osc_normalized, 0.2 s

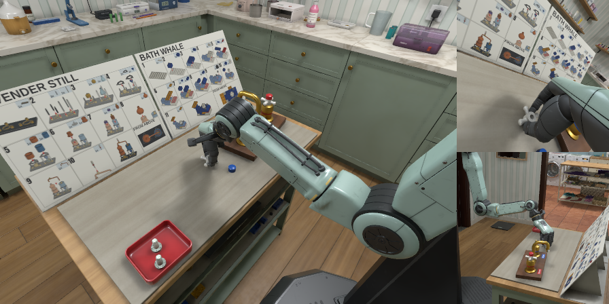R 367 -460 41, 1 -5 -100, 12 -99 5, 9, tips 19 35 148, 22 72 150, 8 53 81, -13 48 72. Base. Camera 466 115 561, -20 -73 -65, -97 23 4

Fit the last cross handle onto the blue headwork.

[-0.013, -0.001, 0.196, -0.001, -0.001, -0.033, 1.00, 0.000, 0.000, 0.000, 0.000, 0.000, 0.000, 0.000, 0.000, -0.010, 0.000, 0.004, -0.010, 0.000, 0.000, 0.000]
